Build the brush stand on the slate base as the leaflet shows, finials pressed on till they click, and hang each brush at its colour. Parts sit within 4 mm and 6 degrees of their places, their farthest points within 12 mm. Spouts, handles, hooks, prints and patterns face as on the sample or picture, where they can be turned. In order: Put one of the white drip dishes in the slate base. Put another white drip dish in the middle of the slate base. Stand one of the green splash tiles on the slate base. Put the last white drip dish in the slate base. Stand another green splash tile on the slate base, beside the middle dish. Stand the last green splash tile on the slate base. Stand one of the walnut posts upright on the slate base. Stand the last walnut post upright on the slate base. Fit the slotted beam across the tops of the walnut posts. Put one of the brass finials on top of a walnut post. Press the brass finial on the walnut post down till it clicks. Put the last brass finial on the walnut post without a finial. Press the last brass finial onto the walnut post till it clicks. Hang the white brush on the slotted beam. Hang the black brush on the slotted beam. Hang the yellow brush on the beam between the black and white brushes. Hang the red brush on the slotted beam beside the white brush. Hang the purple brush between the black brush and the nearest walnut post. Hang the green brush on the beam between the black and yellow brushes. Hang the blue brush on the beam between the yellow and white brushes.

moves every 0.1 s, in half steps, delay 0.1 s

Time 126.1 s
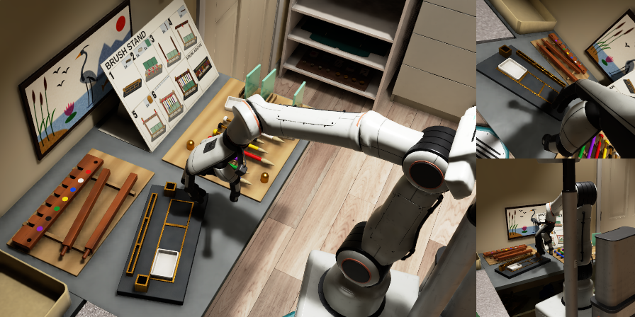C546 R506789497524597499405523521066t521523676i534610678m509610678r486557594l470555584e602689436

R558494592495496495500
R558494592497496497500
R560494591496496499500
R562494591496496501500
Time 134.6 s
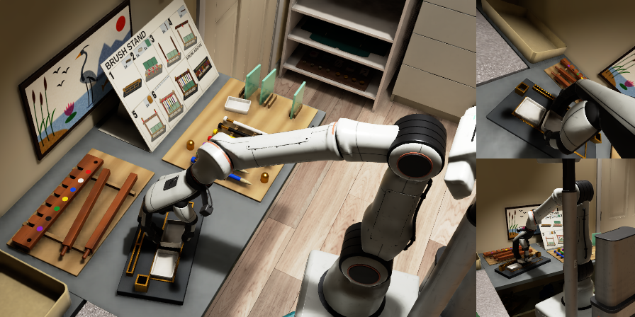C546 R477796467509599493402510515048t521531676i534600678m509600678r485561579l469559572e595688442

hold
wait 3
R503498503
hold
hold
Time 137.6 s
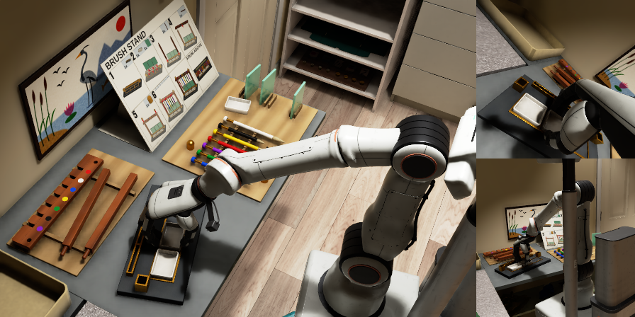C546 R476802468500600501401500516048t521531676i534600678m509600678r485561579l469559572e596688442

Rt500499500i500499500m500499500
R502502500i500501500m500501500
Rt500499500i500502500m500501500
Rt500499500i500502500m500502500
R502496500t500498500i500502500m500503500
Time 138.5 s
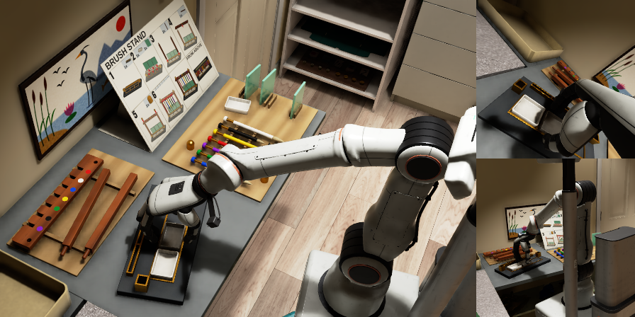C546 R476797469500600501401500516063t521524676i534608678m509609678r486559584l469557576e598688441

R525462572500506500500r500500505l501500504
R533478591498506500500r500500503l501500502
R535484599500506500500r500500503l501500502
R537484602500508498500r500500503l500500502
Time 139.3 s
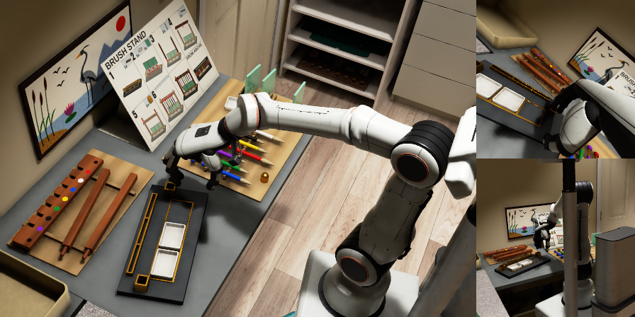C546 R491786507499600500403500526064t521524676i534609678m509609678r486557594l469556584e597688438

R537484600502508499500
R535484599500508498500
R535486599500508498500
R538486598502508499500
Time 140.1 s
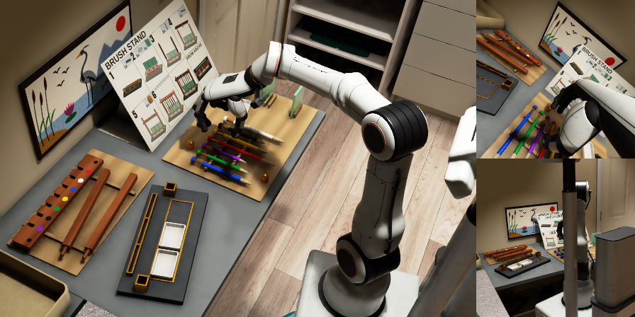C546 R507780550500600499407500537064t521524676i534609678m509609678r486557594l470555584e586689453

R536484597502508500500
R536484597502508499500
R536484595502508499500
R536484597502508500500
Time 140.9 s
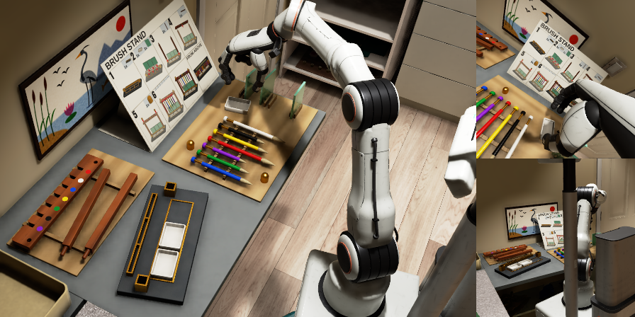C546 R523773594500600499412500547064t521524676i534609678m509609678r486557594l470555584e581697482

R536484595502508500500
R535490593502508499500
R528506577502508499500
R523524559504506501500
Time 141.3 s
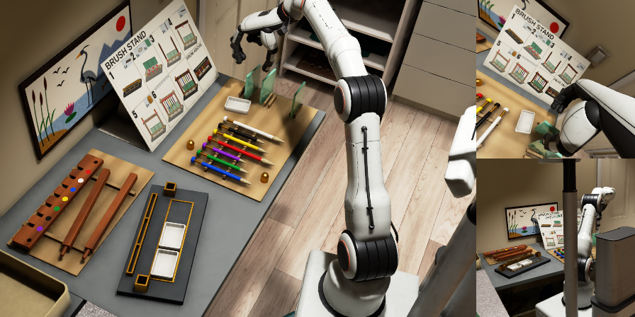C546 R531771615500600499415501552064t521524676i534609678m509609678r486557594l470555584e581709499

R513532532
R504528509
R497514497
hold
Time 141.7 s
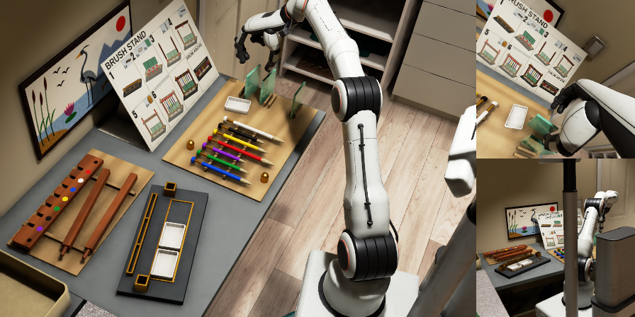C546 R534777621500600500416500554064t521524676i534609678m509609678r486557594l470555584e581715506

hold
hold
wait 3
R501498494
hold
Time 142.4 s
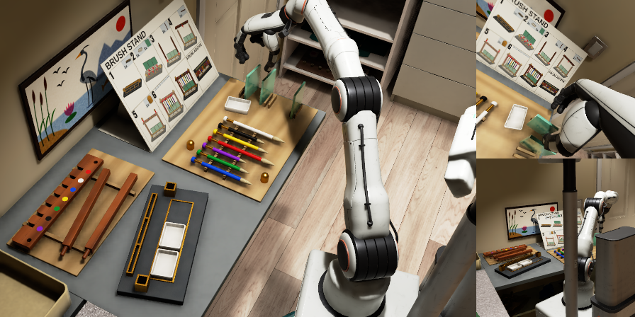C546 R533777621500600500416499554064t521524676i534609678m509609678r486557594l470555584e581714505

hold
hold
R499508498500502500500t500505500i500494500m500494500
R499520496t500511500i500488500m500488500
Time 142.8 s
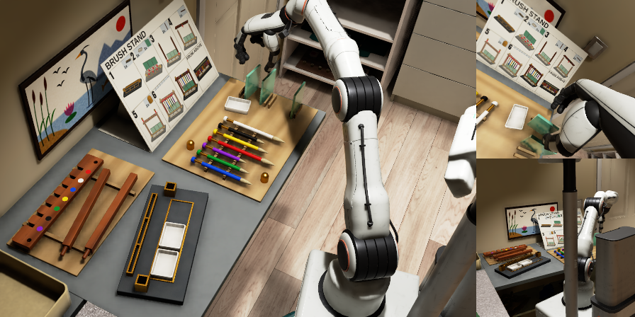C546 R534777621500600500416499554064t521524676i534609678m509609678r486557594l470555584e581714505

R499532496500504498500t500511500i500488500m500488500
R501538496500504498500t500510500i500487500m500487500
R499532494500504500500t500509500i500494500m500494500
R499520496t500509500i500494500m500494500
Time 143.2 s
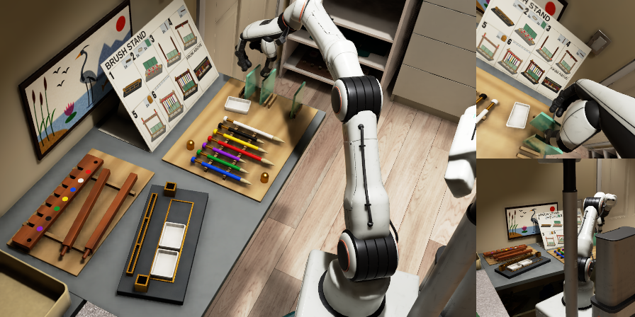C546 R533784620500600500417500556038t521535676i534595678m509595678r486557594l470555584e581713504

R501506496t500501499i499497499m500497499
Rt501509497i499491498m499492497r500500497l501501498
R500498498t500502500i500498500m500498500r500500499l501500500
R500498498t500500501r500500501l500500501
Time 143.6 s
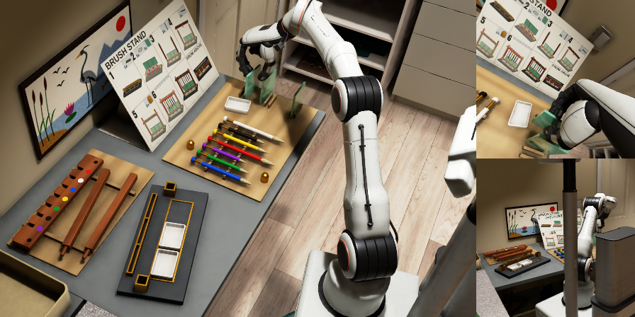C546 R533787620500600500418500557024t522543675i533587677m509588677r486557593l470555584e581713504

Rt499499502
Rt500504499i500497499m500497499r500500499l500500499
Rt501515496i499492498m499493497r500500496l501501496
Rt500500501i500501500m500501500r500501500l501500500
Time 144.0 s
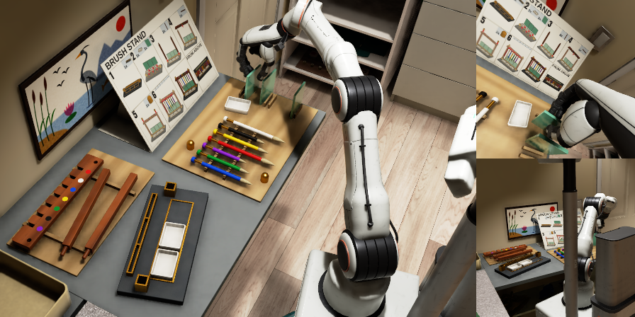C546 R533787620500600500418500557020t521545676i534587678m509587678r486557594l469555584e581713504

Rt499496502r500500502
hold
Rl500500501
Rt500503500i500499500m500498500
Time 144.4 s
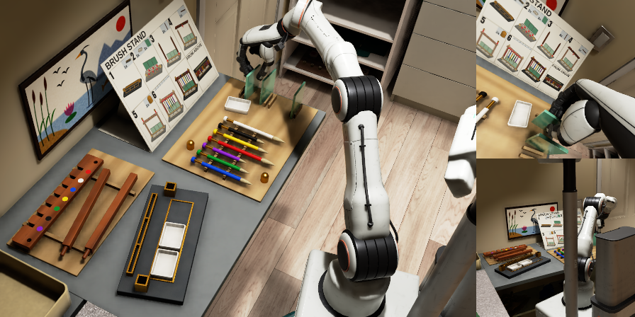C546 R533787620500600500418500557020t521546677i534587678m509587678r486557594l470555584e581713504

Rt500506500i500496500m500496500
Rm500496500
Rt500505500i500496500m500496500
Rt500505500i500496500m500495500
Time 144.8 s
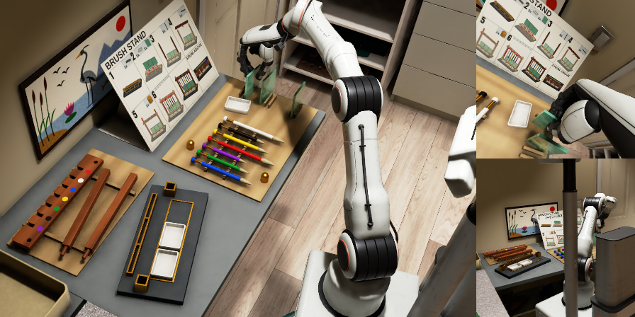C546 R533787620500600500418500557012t521551677i534584678m509584678r486557594l470555585e581713504

Rt500505500i500496500
Rt500505500i500496500m500495500
Rt500501499i499500500m500499500
Rt501511495i499496498m499495497r500500498l500500498
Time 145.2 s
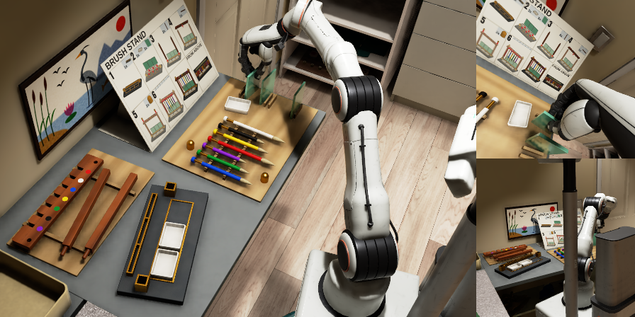C546 R533787620500600500418500557004t521555677i534580678m509580678r486557594l470555585e581713504

Rt502523491i498490496m499491495r500500496l501500496
R500496498t504531487i497486494m499486493r500500496
R500482498r500500496l501501496
R499466496t503528488r500500496l501501496
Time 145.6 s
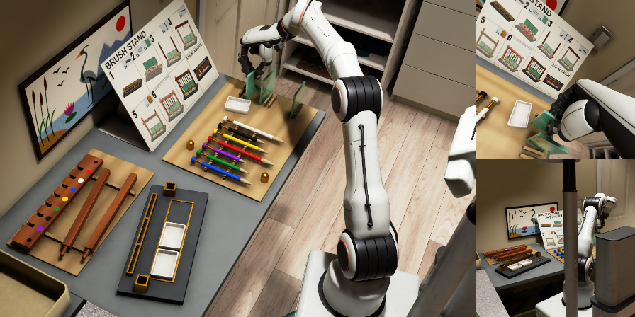C546 R533787620500600500418500557001t521557676i533580678m509579677r486557591l470556581e581713504

R495444488500500498500i498486495r500500496
R488432474499498498500r500501496l500501497
R474448446499496498500r500501496l500501497
R460476418497494497500
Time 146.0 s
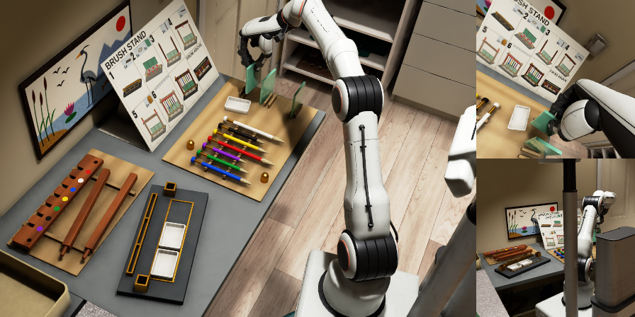C546 R532777618501600500418501557001t521557676i533580678m509579677r486557586l470557577e581711502

R452490402497492495500r499501496l500501497
R454492402497492495500
R452494402497492495500
R454496402495492495500r500502499l500501499
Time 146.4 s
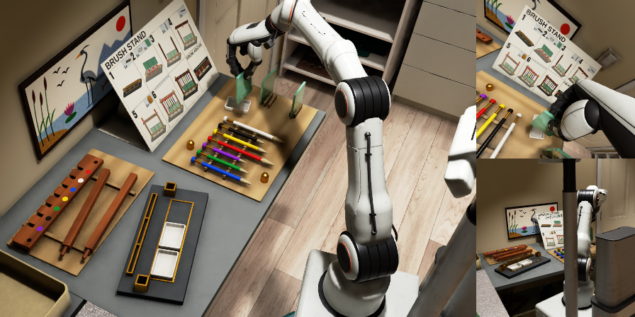C546 R522774598504600499415504552001t521557676i533580678m509579677r486558581l469558573e579701487

R452494402495492497500
R454492404495494497500
R452494402495492497500t503528489r499502499
R452494402495492497500
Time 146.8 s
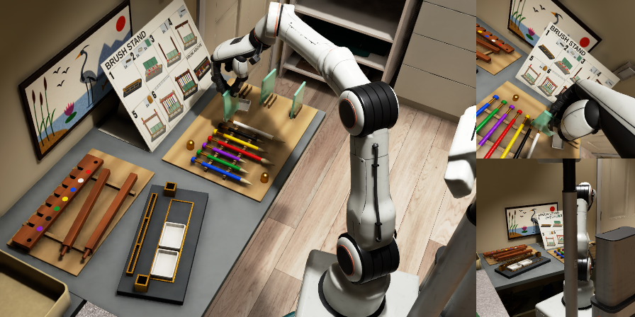C546 R512773578507600497412508548001t521557676i533580678m509579677r486560580l469559572e579695474

R454494404495492495500
R454494404497492495500
R454494404497494497500
R454494402495494497500
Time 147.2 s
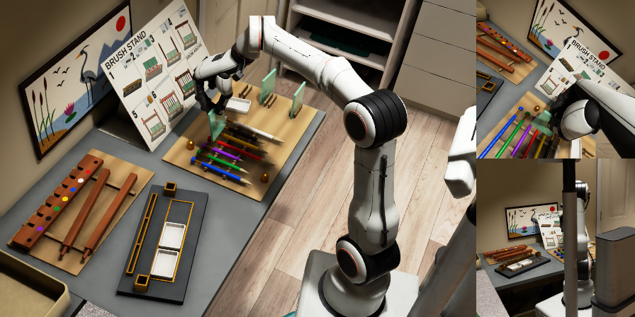C546 R501772557511599495410512542001t521557676i533580678m509579678r485561580l469559572e580691463

R454494402495492497500
R452494402495492497500
R454494404495492497500
R453496406495492497500
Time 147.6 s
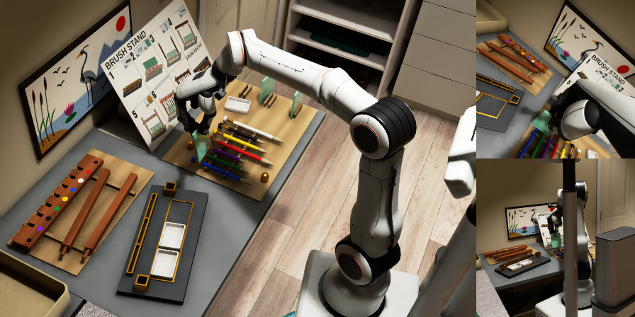C546 R491772535514599494408515537001t521557676i533580678m509579678r485561580l469559572e581689455

R453494406497492497500
R454494404497492497500
R456494405495494497500
R456494405495494497500
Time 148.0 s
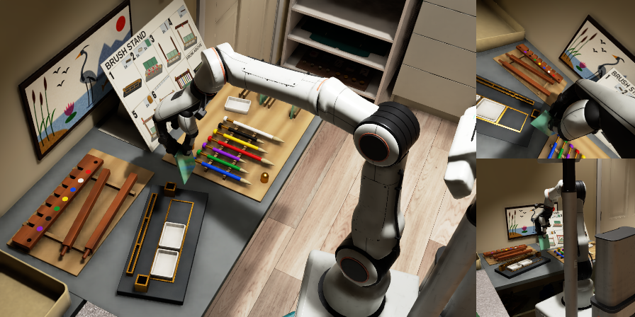C546 R480771514517598493407519531001t521557676i533580678m509579678r485561580l469559572e582689451

R454494404497492497500
R453496406497492497500
R453496406495492497500
R455494407495494497500
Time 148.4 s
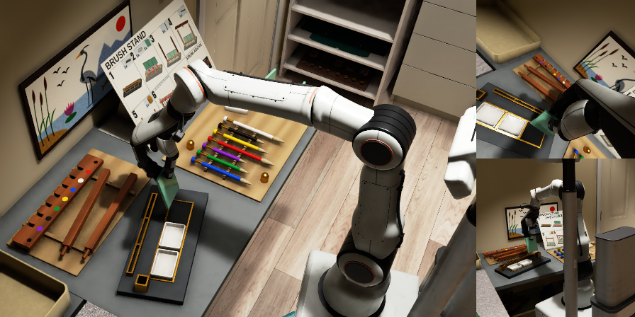C546 R469770493521597491406523526001t521557676i533580678m509579678r485561580l469559572e580689449

R456496405497494497500
R456496405497492497500
R455496407495492497500
R454500410495494497500
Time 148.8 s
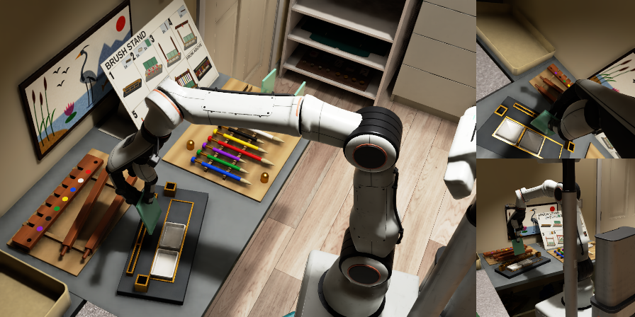C546 R459770472525596491406526520001t521557676i533580678m509579678r485561580l469559572e574690448

R458518430495494497500
R464538452495496495500
R476542480495498497500
R490532498496500499500
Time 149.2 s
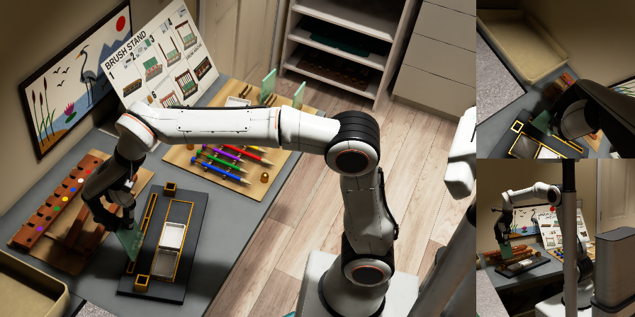C546 R450774456530595490406531515001t521557676i533580678m509579678r485561580l469559572e564692447

R499514506t502527489m498485492
R503504505
hold
R502498500
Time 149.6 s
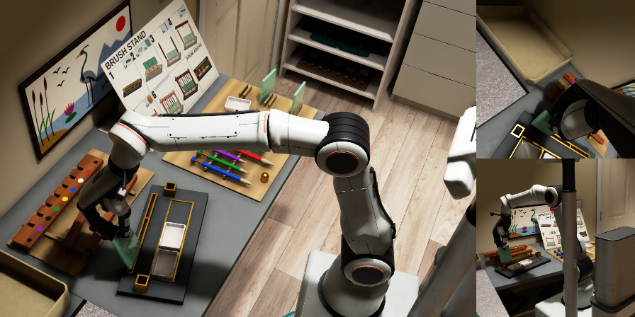C546 R448778455530595488406532514001t521557676i533580678m508579677r485561580l469559572e562693448

hold
hold
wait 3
R505496503
hold
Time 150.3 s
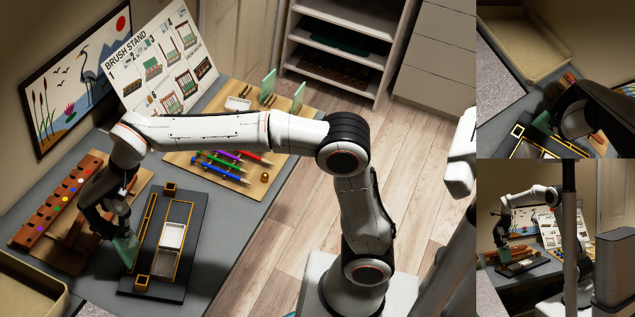C546 R448779455530595488406532515001t521557676i533580678m508579677r485561580l469559572e562693448

hold
R504498501
hold
R502498500499500498500
R500502500497498497500
R498508501496496499500
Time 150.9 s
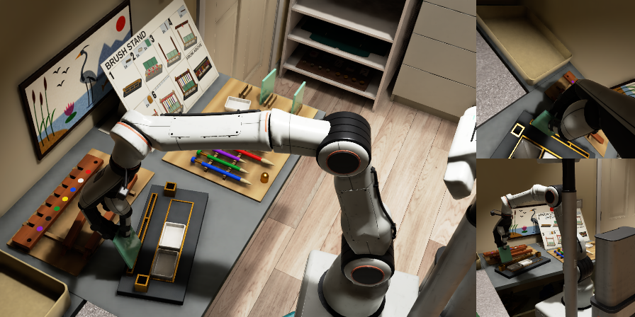C546 R448778456531594488406532514001t521557676i533580678m508579677r485561580l469559572e562693448

R498508501496498499500
R500506502
R500504502
R500502502
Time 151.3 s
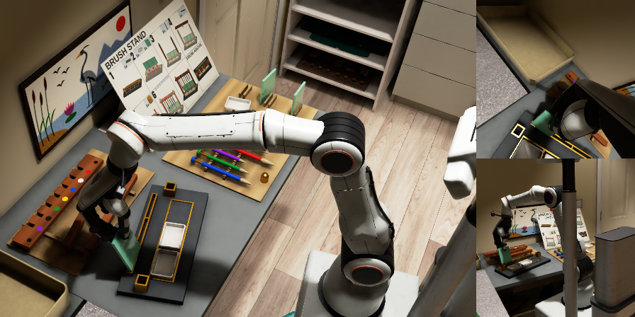C546 R447781456532594486407534512001t521557676i533580678m508579677r485561580l469559572e559694449

R499500504501500502500
R499498506t502526490i497485494
R502496507501500506500
R506496508502500509500
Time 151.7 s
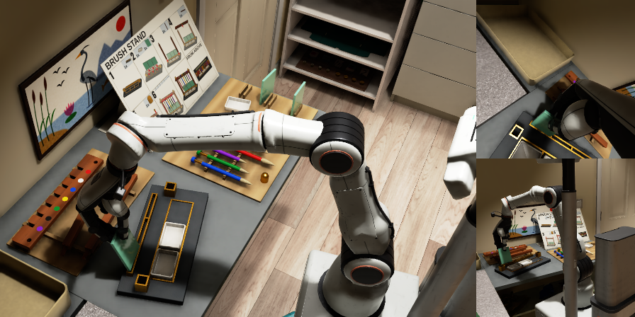C546 R447781456531594487406533512001t521557676i533580678m508579677r485561580l469559572e559694449

R516496504504500516500
R526498496508500525500
R536500488511500531500
R541504485512500534500
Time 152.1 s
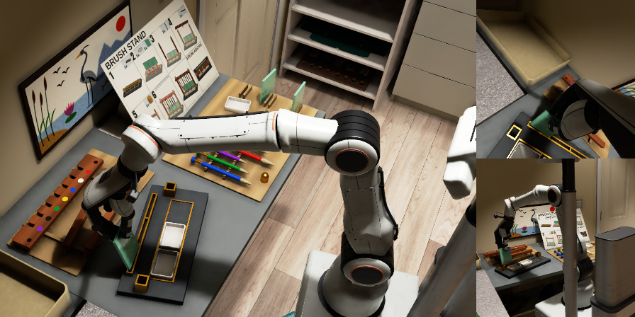C546 R449781457520597490403521513001t521557676i533580678m508579677r485561580l469559572e568691447

R536512486511500530500
R530516489511500523500
R518512494507500514500
R507502498
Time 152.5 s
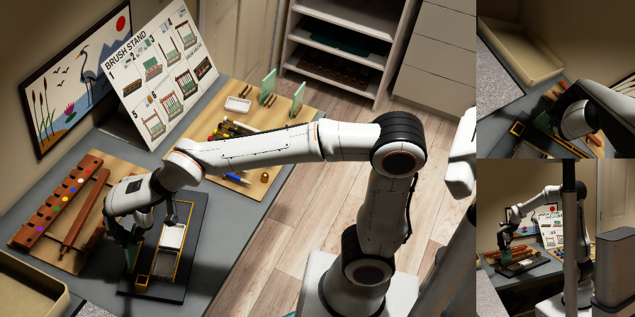C546 R455784454498600498401498514001t520557676i533579677m508579677r485561580l469559572e587688444

hold
hold
hold
hold
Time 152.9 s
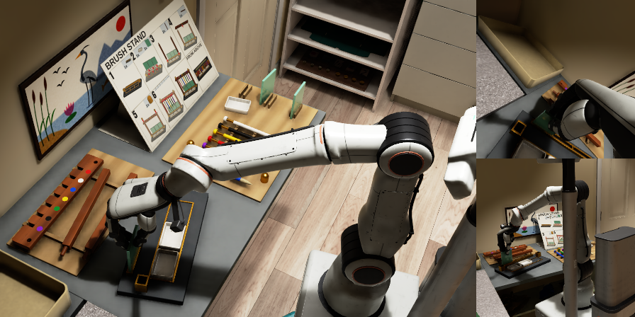C546 R455784454496600499401496514001t520557676i533579677m508579677r485561580l469559572e588688443

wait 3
R502500500t501516494i499491497m500491496
R502502500t500503499i500498499m500498499
Rt500499500i500501500m500501500
Rt500499500i499502500m500502500
Rt500499500i500502500m500502500
R501498502t500498500i500502500m500502500
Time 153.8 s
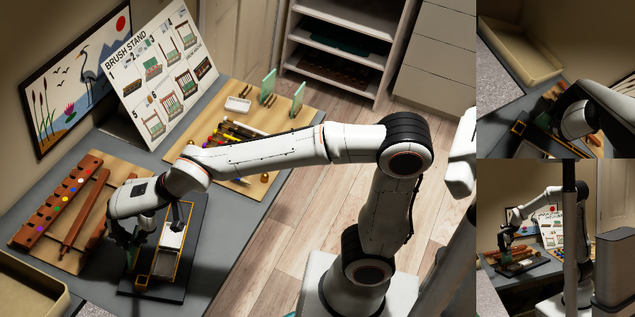C546 R455784454496600499401496514005t520555676i533581678m508581678r485561580l469559572e588688444

R500482502t500490500i500508500m500508500r500498503l501498503
R501466504500502502500t501485500i500513500m500513500r501496505l501497504
R510454519500506500500t501482500i500517500m501516500r500497509l501497508
R519452540500512500500t501482500i501517500m501517500r500500506l500499505
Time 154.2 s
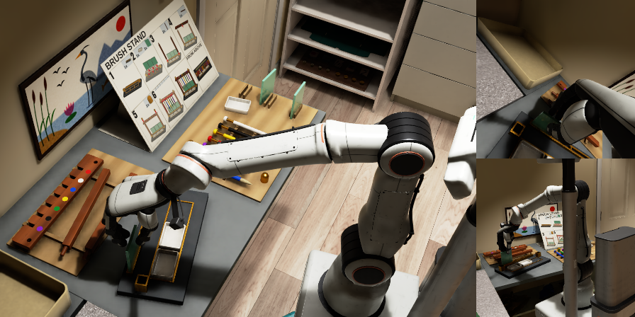C546 R455781454495600499401496515022t521546677i533589678m508589677r486559583l469557575e589688443

R529470567500522500500t500483500i501517500m501517500r500500504l501499504
R538494590499528498500i500510500m500510500r500500503l501500502
R541506601499532498500i500504500r500500503l501500502
R541506601500532498500r500500503l501500503
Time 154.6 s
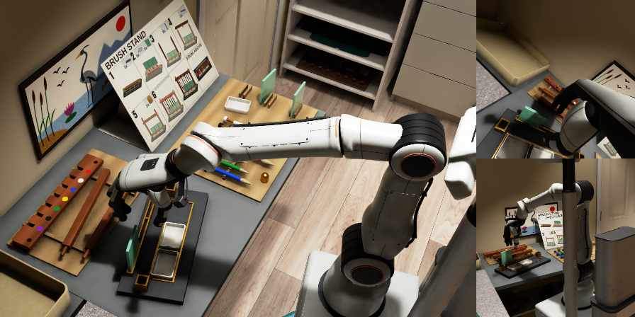C546 R461775467496600499404496529064t521525677i534610678m509610678r486557590l469556581e595688442

R541506601502532499500r500500503
R542506599502532499500l500500502
R541506601503532497500l500500501
R542506599503532497500
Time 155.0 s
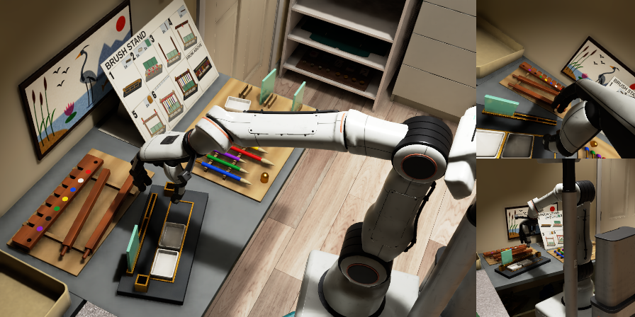C546 R470776489496600499414497551066t521523677i534610678m509610678r486558593l470555584e597688441

R541508601503532497500
R542506599502532499500
R541506601502532499500
R543506601503532497500
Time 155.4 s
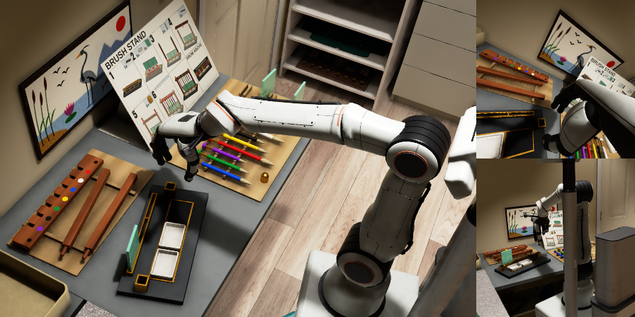C546 R479778511496600499429498570066t521523677i534610678m509610678r486558594l470555584e595688441

R541508601503532497500
R542506599502532499500
R542506599502532499500
R541506601503532497500
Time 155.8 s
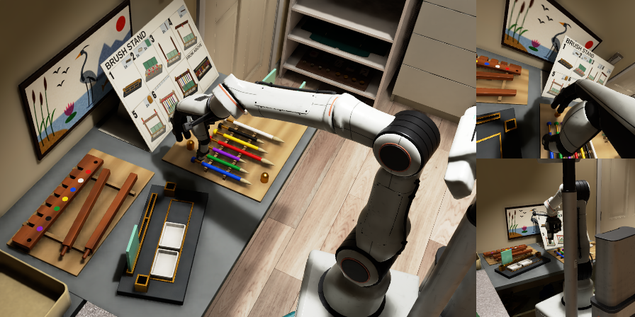C546 R488779532497600499447499585066t521523677i534610678m509610678r486558594l470555584e589688445

R539506600503532497500
R540506598503532497500
R542506599502532499500
R542508599502532499500
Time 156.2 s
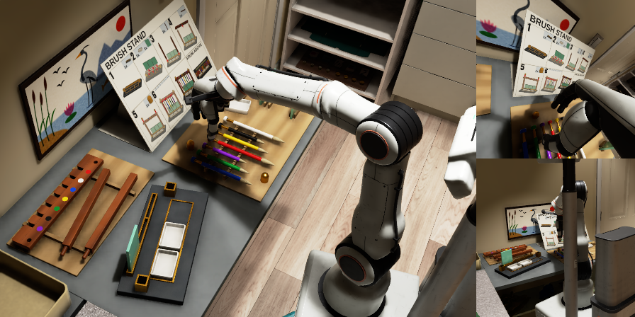C546 R497780554498600499469500595066t521523677i534610678m509610678r486558594l470555584e582689453

R542506599503532497500
R540506598503530497500
R542506599502532499500
R542508599502532499500
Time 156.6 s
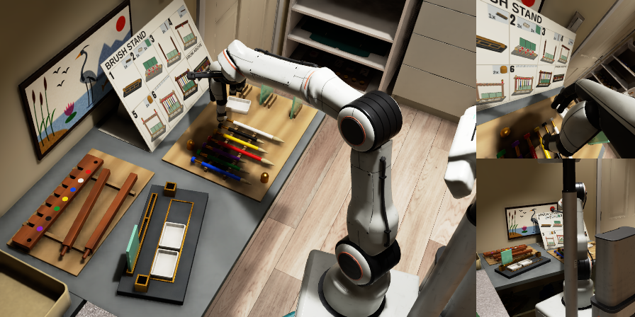C546 R506782575499600499492501600066t521523677i534610678m509610678r486558594l470555584e575692464

R540508598502532499500
R538514596501530496500
R532528578503524497500
R525540558502518499500
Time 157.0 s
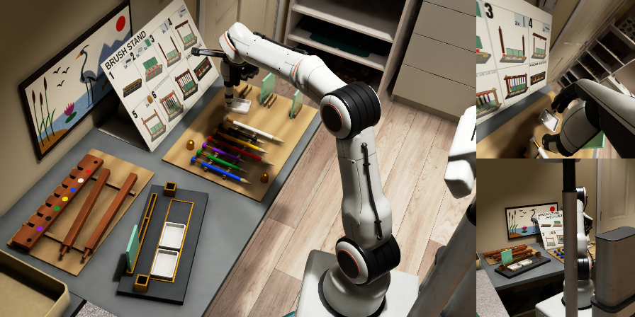C546 R515784597500600498516502599066t521523677i534610678m509610678r486558594l470555584e569699479

R513538530502510499500
R506530510502504499500
R500516498
hold
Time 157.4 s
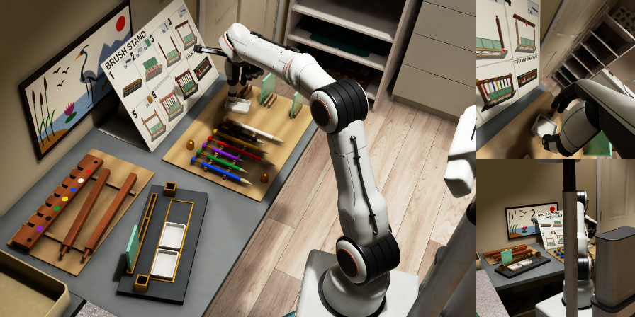C546 R519792605501600498525502597066t521523677i534610678m509610678r486558594l470555584e566703486

R501500496502500500500
hold
R500498498
hold
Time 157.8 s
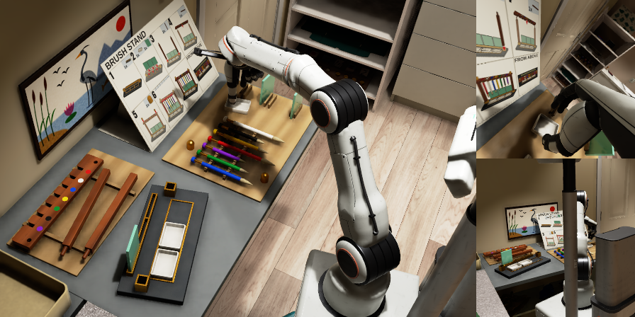C546 R519793605500600499525501597066t521523677i534610678m509610678r486558594l470555584e566703486

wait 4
R499496496
R499496494
hold
hold
hold
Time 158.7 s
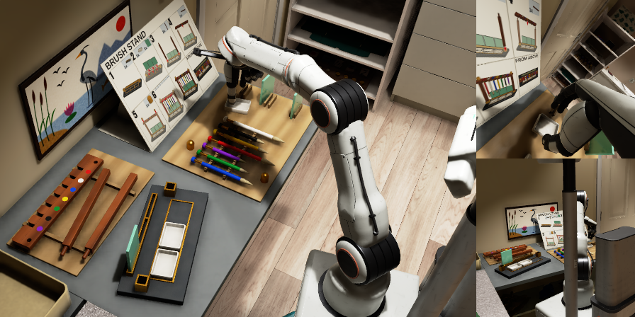C546 R518792604500600499525500597066t521523677i534610678m509610678r486558594l470555584e566703485

R499512498500498500500
R495528497
R495540495501498502500
R497542495501498502500
